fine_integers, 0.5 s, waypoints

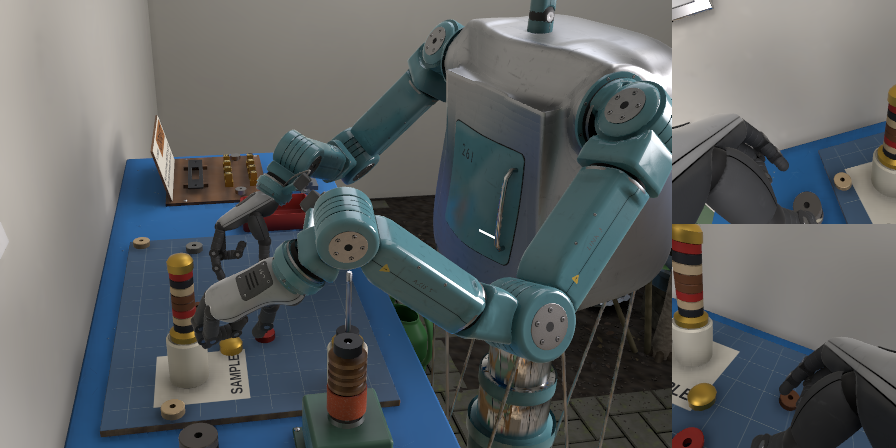R 511 -115 94, 12 41 -90, 96 -28 0, 32, tips 16 14 124, 15 79 125, 6 43 74. L 605 203 187, 0 -42 -91, -100 -1 0, 31, tips 15 -15 124, 16 -78 125, 6 -43 74. Base. Camera 784 953 696, -35 -84 -42, -93 38 1
51103,-11486,9358,-22680,-16972,-5118,3164,1577,1436,12432,1541,7857,12523,649,4343,7374,60475,20271,18743,19851,-19740,4400,3121,1524,-1468,12404,1563,-7829,12484,614,-4348,7419,0,0,0

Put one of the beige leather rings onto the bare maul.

56250,-28124,7761,-27665,-9866,-6130,3197,1578,1418,12434,1548,7790,12512,651,4377,7338,60479,20292,18705,19854,-19741,4390,3132,1529,-1455,12402,1567,-7837,12482,614,-4276,7422,3,0,0
